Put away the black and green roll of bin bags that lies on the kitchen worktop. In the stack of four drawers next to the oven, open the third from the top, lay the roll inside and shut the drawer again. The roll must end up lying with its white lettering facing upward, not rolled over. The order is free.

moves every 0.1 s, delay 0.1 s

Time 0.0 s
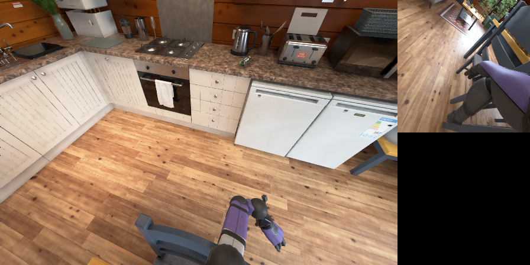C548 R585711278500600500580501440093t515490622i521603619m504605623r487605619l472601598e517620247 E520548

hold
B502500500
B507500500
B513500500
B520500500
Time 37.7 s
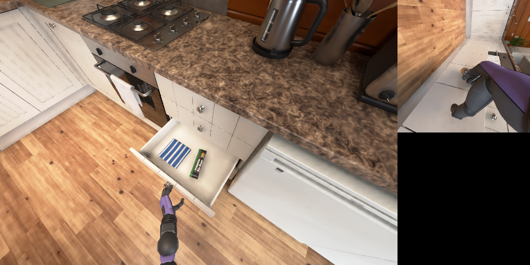C558 R472703282545562564418500558066t516507622i521588623m504588622r489589619l472589604e465643156 E536558

R525499536r498499501
R529499541r498500501
R530500541
R529500540r498500500
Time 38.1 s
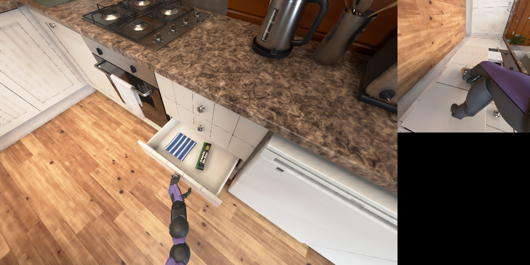C558 R482703296545562565418500558066t516507622i521588623m504588622r489588620l472589604e463647170 E536558

R528500540r498500500
R528499540r498500500
R529499540
R529499540
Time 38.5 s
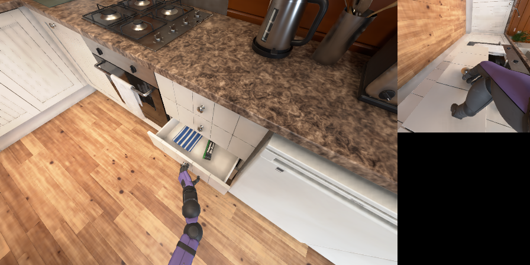C558 R493703312545562564418500558066t516507622i521588623m504588622r488588619l472589604e469650187 E536558

R529499540
R528499540
R527499538
R525499536
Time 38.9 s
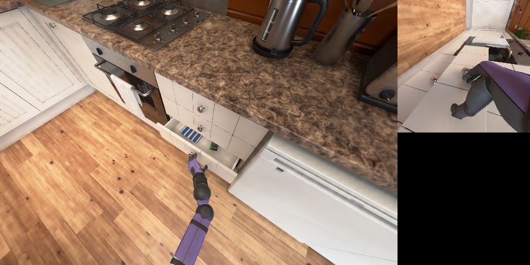C558 R504703327545562564418500558066t516507622i521588623m504588622r487589619l472589604e478649205 E536558

R522499532
R520499528
R516500523
R514500519
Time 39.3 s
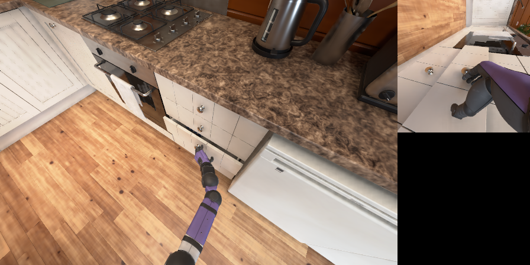C558 R513703340545562564418500558066t516507622i521588623m504588622r487589619l472589604e487645219 E536558

R510500515
R508500511
R504500506
R501500501r501500500
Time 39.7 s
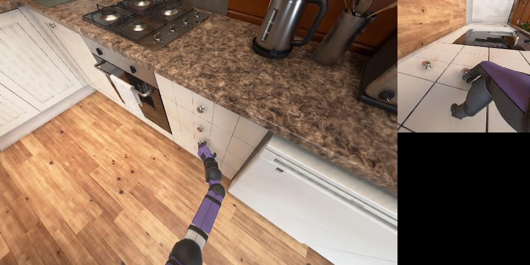C558 R517703345545562564418500558066t516507622i521588623m504588622r487588619l472589604e491642227 E536558

hold
hold
R494498492t499493500i500506499m500507501r501506500l500505498
R488496483t499488500i500511498m500512501r501511500l500508497
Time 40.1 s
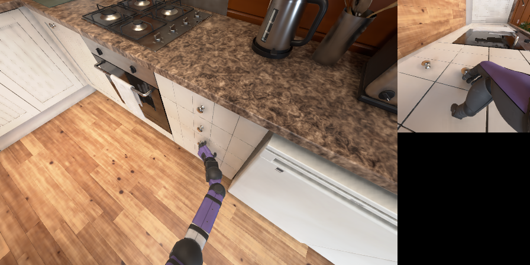C558 R517703345546562564419500558066t516507622i521588623m504588622r487589619l472589604e491641227 E536558

R480493472m500511500r500509500l500508496
R475489466t500494500r500507500
R473483463
R473480463
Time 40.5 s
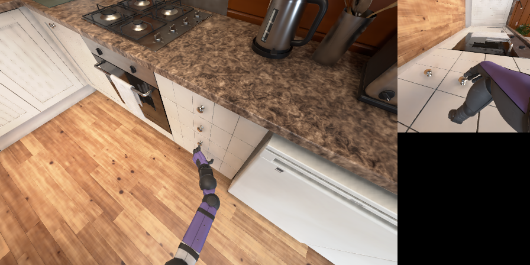C558 R508699333545562564419500558089t515496622i521599621m504600623r488600620l472598600e484647214 E536558

R475479465
R477480468
R482484475
R487489482
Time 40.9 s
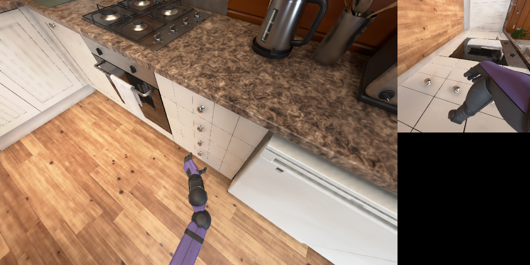C558 R498690318546562564419500558089t515495622i521599621m504600623r488601620l472598600e474650197 E536558

R494494492
R498498498
hold
hold
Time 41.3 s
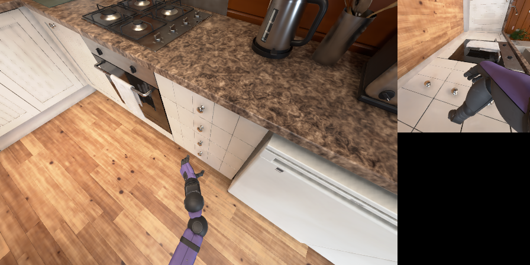C558 R495688315546562564419500558089t515495622i521599621m504600623r488601620l472598600e471650191 E536558

hold
hold
hold
hold
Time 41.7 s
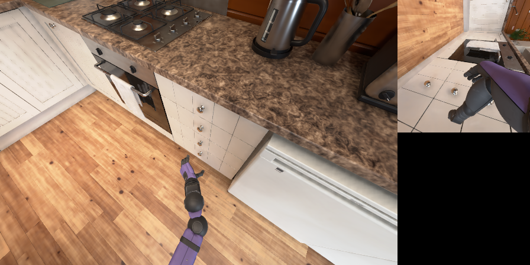C558 R495688315546562564419500558089t515495622i521599621m504600623r488601620l472598600e471650191 E536558

hold
hold
hold
hold
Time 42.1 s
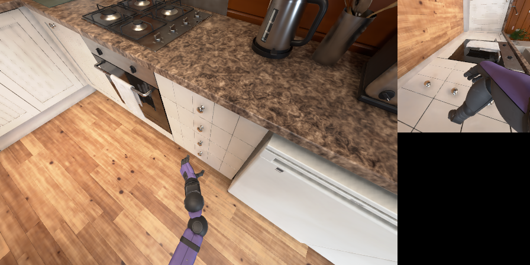C558 R495688315546562564419500558089t515495622i521599621m504600623r488601620l472598600e471650191 E536558

hold
hold
hold
hold
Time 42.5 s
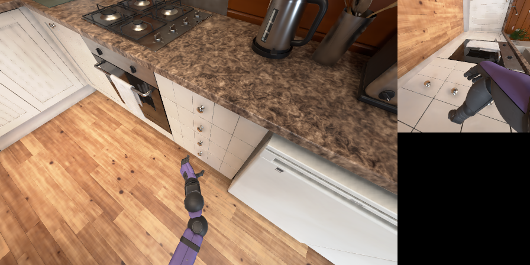C558 R495688315546562564419500558089t515495622i521599621m504600623r488601620l472598600e471650191 E536558

done
